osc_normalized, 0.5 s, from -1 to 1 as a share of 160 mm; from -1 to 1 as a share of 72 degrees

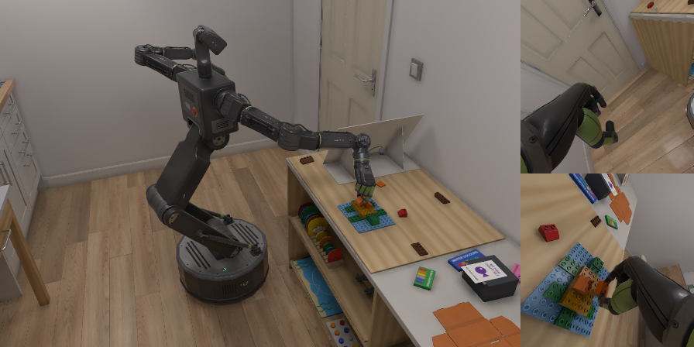R 329 -722 93, -24 5 -97, -25 -97 1, 15, tips 14 26 124, 15 67 125, 7 45 63, -10 43 56, -22 42 51. L 279 422 232, 1 1 -100, -92 39 -1, 18, tips 17 -24 106, 17 -70 108, 7 -44 74, -10 -40 66, -21 -39 59. Base. Camera -734 -1775 1118, 42 74 -52, 85 -52 -5

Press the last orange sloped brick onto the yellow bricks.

[0.003, 0.008, -0.003, 0.000, 0.000, 0.000, 1.00, 0.000, 0.000, 0.000, 0.000, 0.000, 0.000, 0.000, 0.000, 0.000, 0.000, 0.000, 0.000, 0.000, 0.000, 0.000, 0.000, 0.000, 0.000, 0.000, 0.000, 0.000, 0.63, 0.000, 0.000, 0.000, 0.000, 0.000, 0.000, 0.000, 0.000, 0.000, 0.000, 0.000, 0.000, 0.000, 0.000, 0.000, 0.000, 0.000, 0.000]
